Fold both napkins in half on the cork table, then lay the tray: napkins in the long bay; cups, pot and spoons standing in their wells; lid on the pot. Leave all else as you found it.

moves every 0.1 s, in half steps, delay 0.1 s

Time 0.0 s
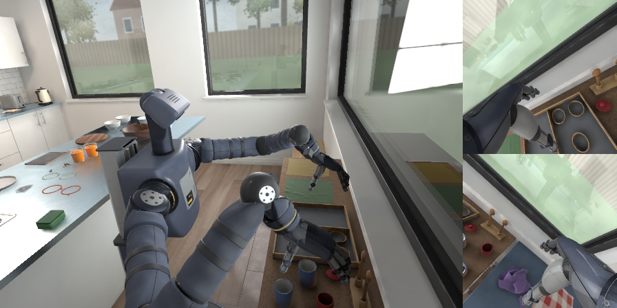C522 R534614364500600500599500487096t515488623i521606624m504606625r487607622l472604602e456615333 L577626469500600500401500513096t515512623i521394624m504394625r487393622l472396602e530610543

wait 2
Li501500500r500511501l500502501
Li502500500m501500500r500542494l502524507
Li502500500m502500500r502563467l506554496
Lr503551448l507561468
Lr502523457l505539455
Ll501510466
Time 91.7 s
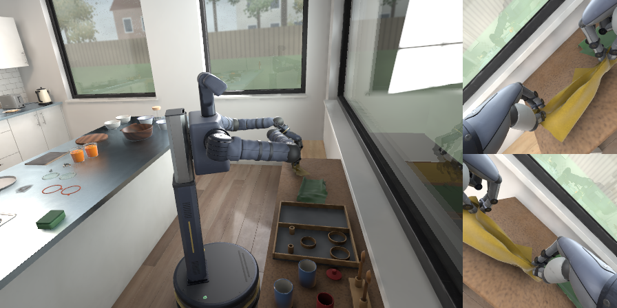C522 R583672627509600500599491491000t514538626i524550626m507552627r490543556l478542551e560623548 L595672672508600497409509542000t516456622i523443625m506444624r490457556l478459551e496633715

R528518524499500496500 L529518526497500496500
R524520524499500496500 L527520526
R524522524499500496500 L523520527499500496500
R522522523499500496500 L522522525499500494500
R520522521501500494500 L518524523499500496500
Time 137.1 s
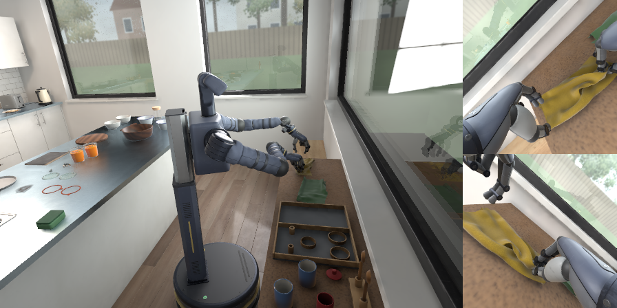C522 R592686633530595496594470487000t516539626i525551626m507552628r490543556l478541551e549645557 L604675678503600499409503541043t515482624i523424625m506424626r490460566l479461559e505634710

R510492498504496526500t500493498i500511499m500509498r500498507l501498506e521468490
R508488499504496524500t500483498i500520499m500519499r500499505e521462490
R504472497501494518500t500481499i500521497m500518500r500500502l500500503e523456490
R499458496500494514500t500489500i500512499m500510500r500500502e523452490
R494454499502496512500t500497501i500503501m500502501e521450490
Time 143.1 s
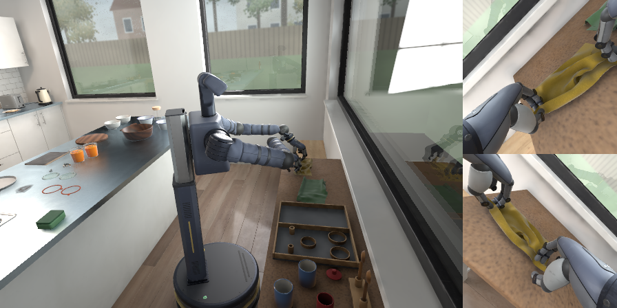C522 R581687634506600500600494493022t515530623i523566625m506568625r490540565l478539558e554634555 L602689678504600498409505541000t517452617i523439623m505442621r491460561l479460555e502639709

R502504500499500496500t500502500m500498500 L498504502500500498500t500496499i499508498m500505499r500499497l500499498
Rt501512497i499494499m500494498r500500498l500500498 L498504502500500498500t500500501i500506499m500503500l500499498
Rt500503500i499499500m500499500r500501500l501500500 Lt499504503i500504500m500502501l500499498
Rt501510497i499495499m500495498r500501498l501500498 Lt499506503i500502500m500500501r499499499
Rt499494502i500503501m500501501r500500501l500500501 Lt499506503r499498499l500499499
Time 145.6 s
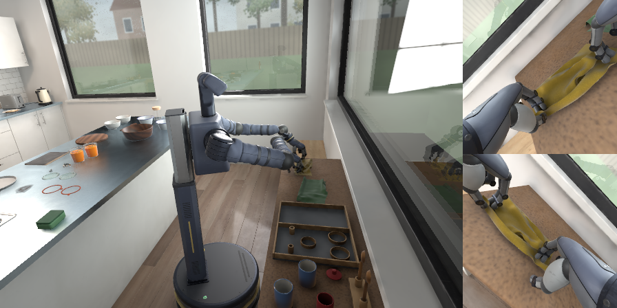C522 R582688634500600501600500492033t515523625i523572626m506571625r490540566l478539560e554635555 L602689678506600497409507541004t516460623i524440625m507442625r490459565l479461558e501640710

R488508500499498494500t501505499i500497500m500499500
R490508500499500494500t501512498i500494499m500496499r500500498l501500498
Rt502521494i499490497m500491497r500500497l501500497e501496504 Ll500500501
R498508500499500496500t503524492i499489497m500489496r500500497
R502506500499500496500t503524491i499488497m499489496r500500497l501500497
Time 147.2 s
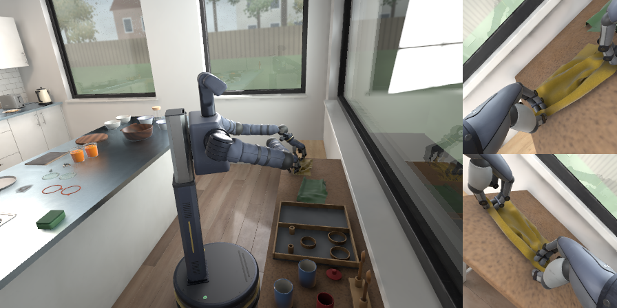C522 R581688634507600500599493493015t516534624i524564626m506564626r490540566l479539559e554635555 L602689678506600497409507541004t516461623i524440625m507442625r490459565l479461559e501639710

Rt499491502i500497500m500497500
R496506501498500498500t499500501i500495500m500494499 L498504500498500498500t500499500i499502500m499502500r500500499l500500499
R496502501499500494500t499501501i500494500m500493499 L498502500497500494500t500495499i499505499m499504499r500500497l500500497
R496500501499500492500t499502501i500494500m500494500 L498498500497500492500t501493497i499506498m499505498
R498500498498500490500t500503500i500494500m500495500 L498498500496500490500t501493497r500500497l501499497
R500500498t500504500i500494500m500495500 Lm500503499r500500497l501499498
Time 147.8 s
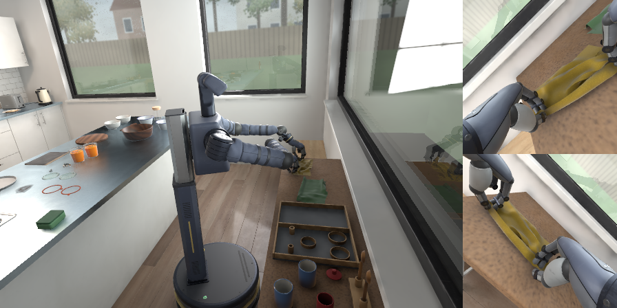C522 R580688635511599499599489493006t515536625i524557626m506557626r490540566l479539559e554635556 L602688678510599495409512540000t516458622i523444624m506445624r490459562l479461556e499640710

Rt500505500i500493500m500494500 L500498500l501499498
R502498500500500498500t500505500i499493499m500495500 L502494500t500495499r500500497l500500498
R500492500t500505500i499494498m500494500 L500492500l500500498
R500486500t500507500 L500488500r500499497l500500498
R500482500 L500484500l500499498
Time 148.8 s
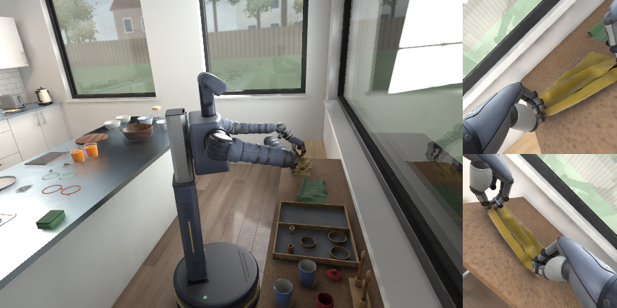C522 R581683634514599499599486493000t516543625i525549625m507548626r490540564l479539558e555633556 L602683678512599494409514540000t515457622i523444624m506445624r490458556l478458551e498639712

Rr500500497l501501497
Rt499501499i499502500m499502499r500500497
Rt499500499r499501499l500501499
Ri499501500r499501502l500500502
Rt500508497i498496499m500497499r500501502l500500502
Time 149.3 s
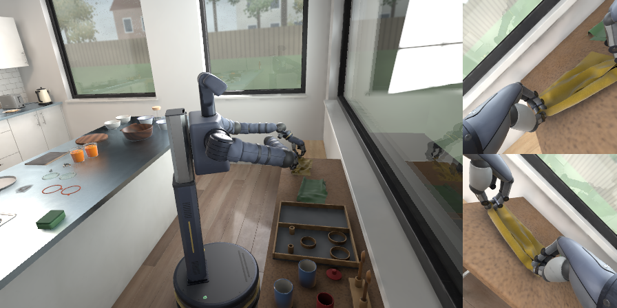C522 R581683634514599499599486493000t515542625i524551625m506550625r490540561l479540555e555633556 L602683678512599494409514540000t516457622i524444624m506445624r490457556l478458551e498638712

Rt500506498i499497499m500498499r500501500l500499500
Rl500500499
Rt500504499m500499499
hold
Rm500498499
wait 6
Rm500499499r500500501
hold
Rm499499500
Rt500499499i500503500m500503500l500500501
Rt500486500i502515502m500514501r500500502l500500502
Rt500475500i501519501m500522501r500499503
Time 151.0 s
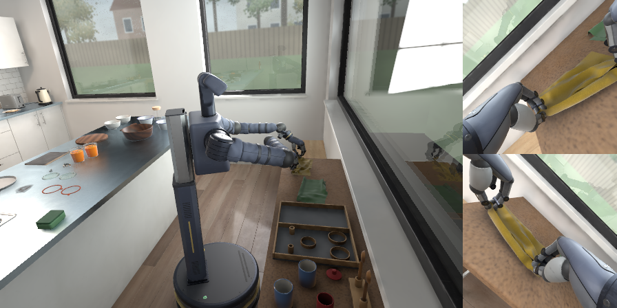C522 R581683634514599499599486493000t515543624i524551625m506551625r490541562l478540556e555633556 L602683678512599494409514540000t516457622i524444624m506445624r490457556l478458551e498638712

Rt500477500i500519500m500518500r500499503l500500502
Rt500487500i498513499m500513500
Rr500500501
Rm500503500l501500501
hold
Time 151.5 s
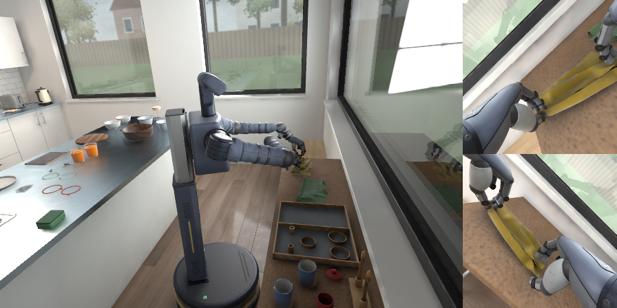C522 R581683634514599499599486493042t515518625i524575626m506575626r490540566l478540558e555633556 L602683678512599494409514540000t516457622i524444624m506445624r490457556l478458551e498638712

Rl500499501
Rl500499501
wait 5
R492508499501500516500
R484518501503500530500
R488522500502500524500
R496518501
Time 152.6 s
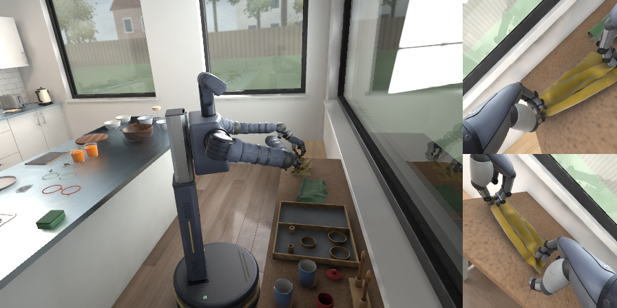C522 R578685634503600500600497493043t515518625i523576626m506576625r490540566l479539560e554634555 L602683678512599494409514540000t516457622i524444624m506445624r490457556l478458551e498638712

R506510499500500502500
R516504497
R526502498e504490497
R528500497
R528500497
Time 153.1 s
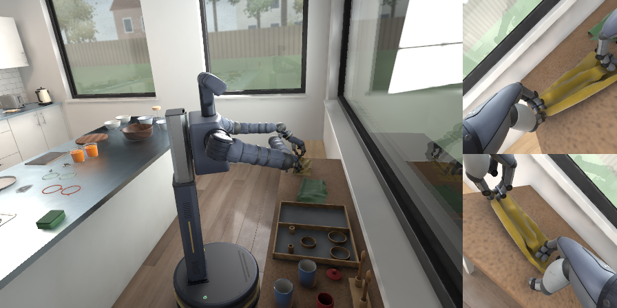C522 R581688634499600500600501493043t515518625i523576626m506576625r490540566l479539560e554635555 L602683678512599494409514540000t516457622i524444624m506445624r490457556l478458551e498638712

R526500498
R516498499
hold
R500500500
hold
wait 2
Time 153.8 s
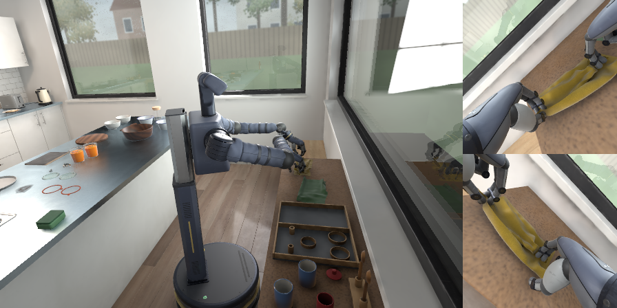C522 R586688634499600500600501493043t515518625i523576626m506576625r490540566l479539560e555634555 L602683678512599494409514540000t516457622i524444624m506445624r490457556l478458551e498638712

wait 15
R500494498500500498500t500503500i500496500m500497500
R497488494499500496500t500505499i500497499m500498499l500500499
R495492493499500494500t501516497i500492498m500493498r500500498l500501498
R490498491501500494500t500505500i500495500m500495500r500500501l501500500
R490504491501500494500t500502501m500497501r500500501
R493508493499500496500t499497501i500502501m500501501r500500501l500500501
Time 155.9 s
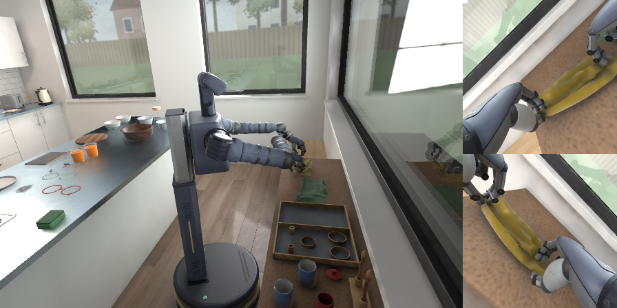C522 R585686633503600500600497493025t516529623i523569625m506570624r490540565l479539559e555634553 L602683678512599494409514540000t516457622i524444624m506445624r490457556l478458551e498638712

R495514497t501513496i500494498m500494498r500500498l500500499
R498516498t500502500i500497500m500497500r499500500l499500500
R498510500500500498500t500504500i500497500m500498500r499500500l500500499
R500504500t501509498i499495499m500496499r500500498l500501498
R502506500500500498500t502520493i499489497m500490496l501501497
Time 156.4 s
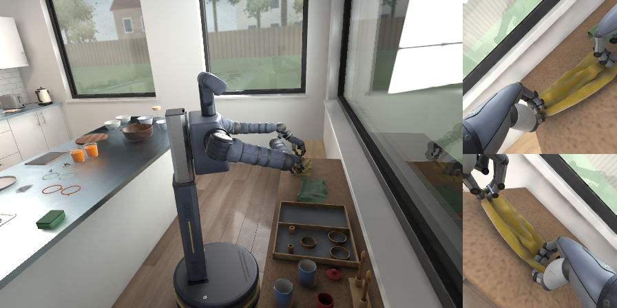C522 R584689632505600500600495493017t516534623i523565625m506566625r490540566l478539559e555635552 L602683678512599494409514540000t516457622i524444624m506445624r490457556l478458551e498638712

R506506497500500498500t503526489i498486495m500487495r500500497
Rt501515494i499491497m500492497r500500497l501501498
Rt500506498i500494499m500496500l501501498
Rt500501500i500497500m500498500r500500497l500500498
Rt499498501i500498500m500499500l500500498 L500500500
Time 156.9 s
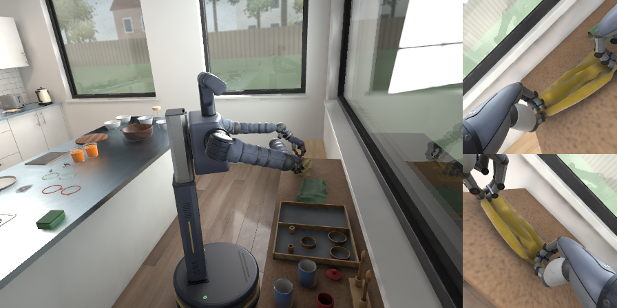C522 R585689632507600500600494493000t517546620i523559623m506559622r490540561l479541555e555635552 L602683678512599494409514540000t516457622i524444624m506445624r490457556l478458551e498638712

Rt499496502i500499500m500500501r500501497l500500498
Rt499495502m500501501l500501498
R500502500t499494503i500501501m500502502
Rt499495502r500501500l500500501
Rr500500502l501499502
Rr500500503l501499503
Rt499496502r500499503
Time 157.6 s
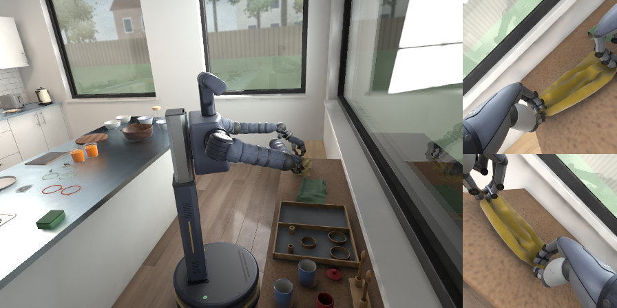C522 R585689632507600500600493493003t516541622i523558624m506559624r490541559l478541553e555635552 L602683678512599494409514540000t516457622i524444624m506445624r490457556l478458551e498638712

Rt499495502m500502501r500500503l500499502
Ri501501501l500499502
Rr500500502l500499502
hold
Rt499496501r500500502l500500501
hold
Rr500500501
hold
hold
Rl501500501
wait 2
R498502498499500496500t499498501i500499500m500499500
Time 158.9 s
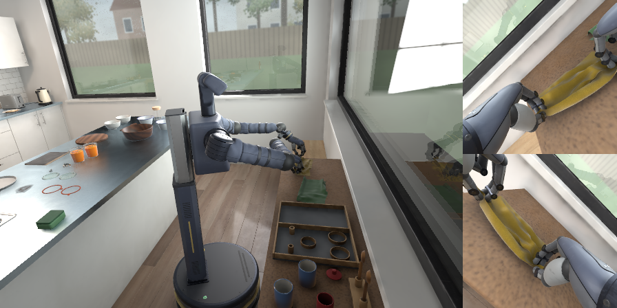C522 R585689632507600500600493493004t516540623i524558625m506560625r490541565l479539559e555635552 L602683678512599494409514540000t516457622i524444624m506445624r490457556l478458551e498638712

R498500498499500492500t500502499i499497499m500497499r500500499l500500499
R498498500498500490500t500506498i499495499m500495499r500500497l500500497
R498498500499500492500t500508497i499495498m500496498
R498496500r500500497
R500496498500500498500r500500497l501501498
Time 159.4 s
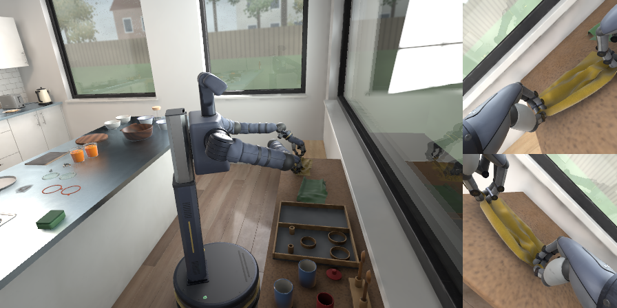C522 R585688632513599499599487493000t516543622i523555625m506556624r490541562l479539556e554635553 L602683678512599494409514540000t516457622i524444624m506445624r490457556l478458551e498638712

R500494500m500498500l501501498e504490499
R500492500r500500497l500501498
R500486500l500500498
R500482500r500501497l500500498
R500482500l500501498
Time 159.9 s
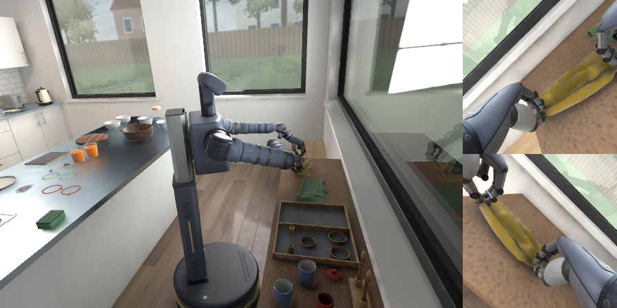C522 R585686632514599499599486493000t515543622i523556624m506555624r490541559l479540553e555634553 L602683678512599494409514540000t516457622i524444624m506445624r490457556l478458551e498638712

R500484500
R500490498r499501499
R500496498l500501499
Rr499501499
hold
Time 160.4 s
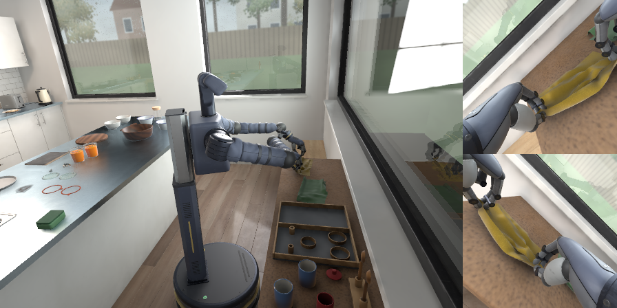C522 R585683631514599499599486493000t515543622i523556624m506555624r490542556l478542551e556632553 L602683678512599494409514540000t516457622i524445624m506445624r490457556l478458551e498638712

Rr500501500
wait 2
R508478499 L506478499500502500500
R517456495500502500500 L512458498
R525444492 L516442497500502500500
R529440491500504500500e513464494 L518438497500504500500e522474500
R533438490e513460492 L524438498
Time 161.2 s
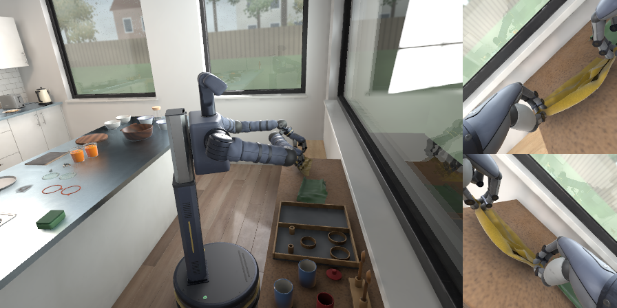C522 R588675631514599499599486492000t515543622i523556624m506555624r490543556l478542551e557629552 L604675678512599494410513541000t516457622i524445624m506445624r490457556l478458551e500636712

R537440490e510464490 L528440495
R544442486e510464486 L535442492
R550444485 L543442491
R554446485500498500500 L549446488500498500500
R557448486502496500500 L551450487500496500500
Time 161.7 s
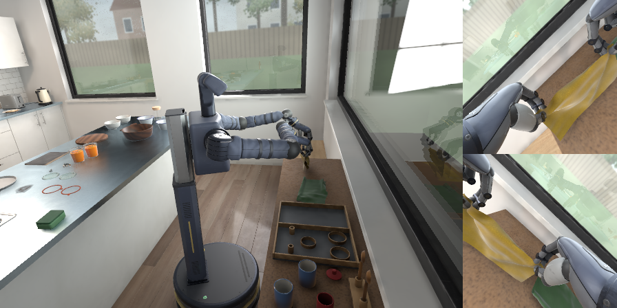C522 R599659627514599498599486491000t515543622i523556624m506555624r490543556l478542551e560618550 L613659677512599494411514543000t516457622i524445624m506445624r490457556l478458551e510629708

R553456487 L545456488
R543464489500498498500 L537464490
R523478494 L521478494
L506492499500498498500
hold
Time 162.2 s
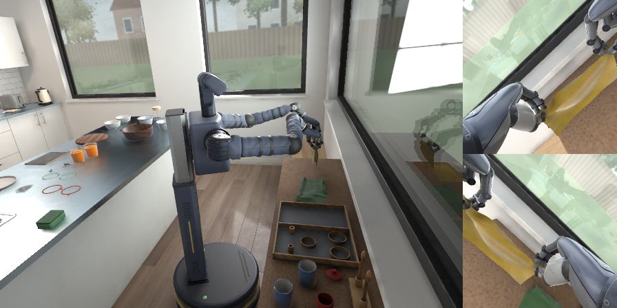C522 R611649624514599499599486493000t515543622i523556624m506555624r490543556l478542551e561613548 L623649674512599494410513541000t516457622i524445624m506445624r490457556l478458551e521624701

L500500500
hold
hold
R500500498
hold
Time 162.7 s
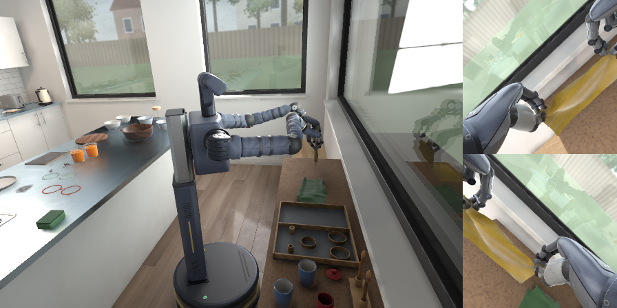C522 R611649624514599499599486493000t515543622i523556624m506555624r490543556l478542551e561613548 L624649674513599494410514540000t516457622i524445624m506445624r490457556l478458551e521624701

hold
hold
hold
hold
hold
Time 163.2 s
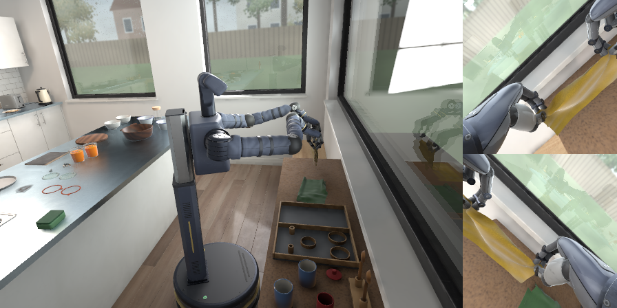C522 R611649624514599499599486493000t515543622i523556624m506555624r490543556l478542551e561613548 L624649674513599494410514540000t516457622i524445624m506445624r490457556l478458551e521624701

hold
hold
hold
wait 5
R504524499 L504524499
R506548499 L506548499
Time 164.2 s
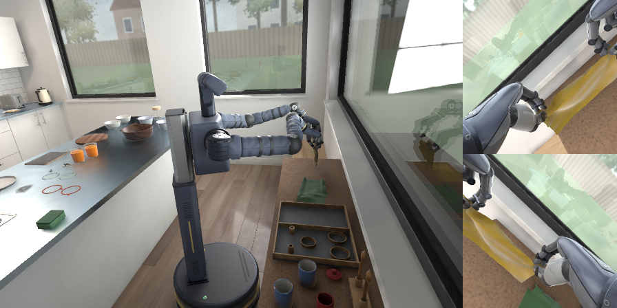C522 R611649624514599499599486493000t515543622i523556624m506555624r490543556l478542551e561613548 L623649674513599494410514540000t516457622i524445624m506445624r490457556l478458551e521624701

R500562500e497524494 L498562500
R488562502e496528501 L488562502
R471552507e494532501 L471554507
R457544511e494528503 L459544509
R453540512e494524503 L453540512
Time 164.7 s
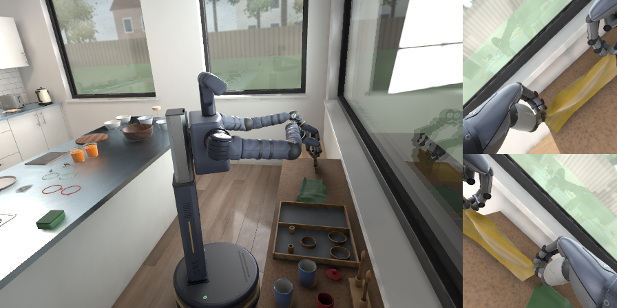C522 R609663625514599499599486493000t515543622i523556624m506555624r490543556l478542551e560620547 L621663674513599494410514540000t516457622i524445624m506445624r490457556l478458551e517631702

R455538510e495520505 L455540512
R455540510500500502500e493524505 L455540512
R455540512 L455538510
R455538510 L455536510
R457534509 L457534511
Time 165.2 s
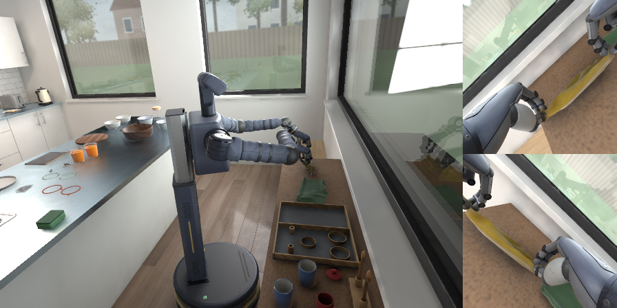C522 R597674628514599499599486493000t515543622i523556624m506555624r490543556l478542551e558627549 L609674677513599494410514540000t516457622i524445624m506445624r490457556l478458551e505636709

R459532511 L457532511
R459530511 L459532509
R459530509 L461530509
R463526508 L465526508
R479516506e497502509 L479514506
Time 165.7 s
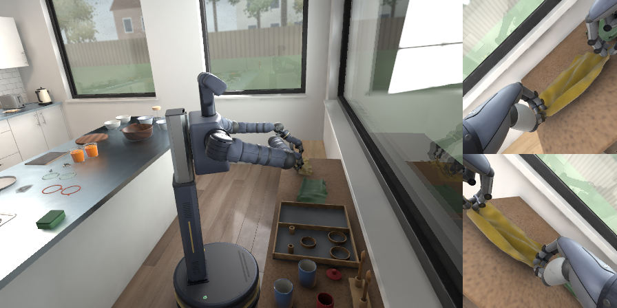C522 R585683631514599499599486493000t515543622i523556624m506555624r490543556l478542551e556633552 L598683680513599494410514540000t516457622i524445624m506445624r490457556l478458551e493638714

R492504501e501496504 L492504503500500502500
hold
hold
L500500498
hold
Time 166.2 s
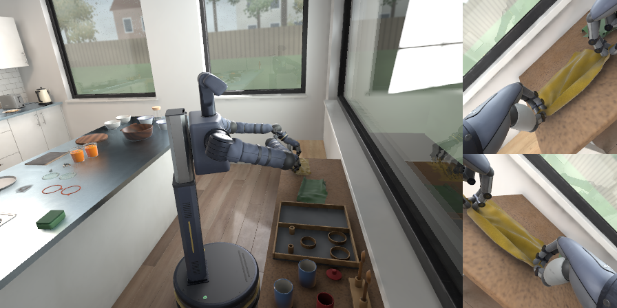C522 R582685632514599499599486493000t515543622i523556624m506555624r490543556l478542551e555634553 L595685681512599494409514540000t516457622i524445624m506445624r490457556l478458551e491638715

hold
hold
hold
hold
R500500500
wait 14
Rt500501500i500499500m500501500r500500501l500499501 Lt500498499i499500499m500500499r500500501l500501501
Rt500491502i500507501m500508501r500500504l501497503 Lt499508501i500493500m500493500r500503503l501503503
Rt500483502i500512501m500513501r500499506l501498507 Lt499517502i500488501m500487501r500502506l501502507
Rt500483502i500512501m500512501r500498508l501498507 Lt499518502i501488501m500487501r500502509l501502507
Lm500492501
Rr500498503 Lr500500504
